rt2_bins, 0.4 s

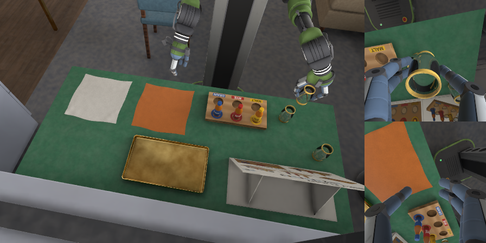R 310 -233 151, 0 1 -100, -94 33 1, 50, tips 0 -34 145, 12 33 146, -12 33 147. L 363 319 157, 0 0 -100, 27 96 0, 47, tips 0 32 145, 12 -32 147, -12 -32 147. Base. Camera 1058 -109 979, -50 -7 -86, -17 99 2

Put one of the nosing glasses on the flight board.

0 128 128 128 128 128 128 155 128 128 128 128 128 128 128 128 128 129 64 120 128 128 71 190 128 128 128 128 128 128 128 128 128 128 128 128
